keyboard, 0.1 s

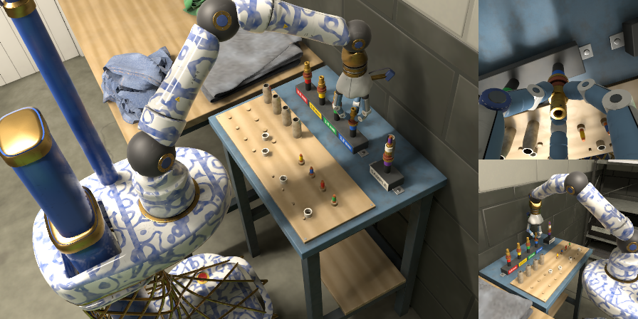R 165 998 1024, 0 100 0, -41 0 -91, 13, tips 0 -14 145, 12 7 145, -13 8 146. Base. Camera 1101, -11 74 67, 99 14 0

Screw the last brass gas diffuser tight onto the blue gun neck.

> e2 z3
